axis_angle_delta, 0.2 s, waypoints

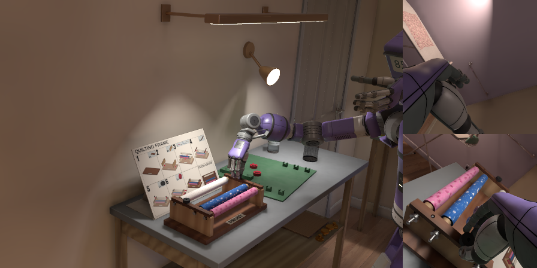R 609 -214 121, 0 0 -100, 59 81 0, 22, tips 15 28 124, 23 66 125, 6 65 125, -10 40 66. L 408 301 589, 96 -27 -1, -26 -93 28, 96, tips 15 12 123, 21 -106 124, 4 -106 125, -13 -107 122. Base. Camera 917 1402 805, -9 -95 -30, -100 8 4

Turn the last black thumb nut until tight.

right position: -0.1 0.0 0.0; rotation: 0.00 0.00 -1.00 24.7; gripper: 0.4; thumb: 0.2 1.3 -0.3; index: 0.0 -0.5 -0.1; middle: 0.0 -0.5 -0.2; ring: 0.0 0.0 -0.2
left position: -0.1 0.0 0.0
